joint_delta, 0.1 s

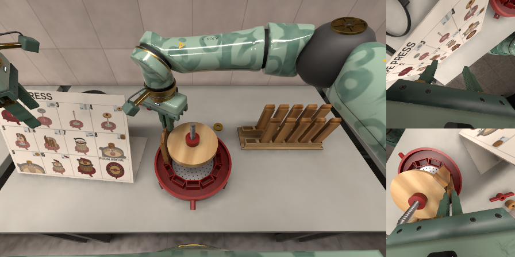R joints 98 -1 -100 81 -114 97 82, 434 67 1048, 1 0 -100, 51 86 0, 7. L joints 101 73 -87 112 138 -122 23, 403 373 1139, 0 -1 -100, -85 -52 1, 61. Torso joints 404. Base. Head -1 52. Camera 120 -1 1434, 62 -1 -79, -1 -100 0

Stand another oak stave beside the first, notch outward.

R499499501497503502496511 B500500500
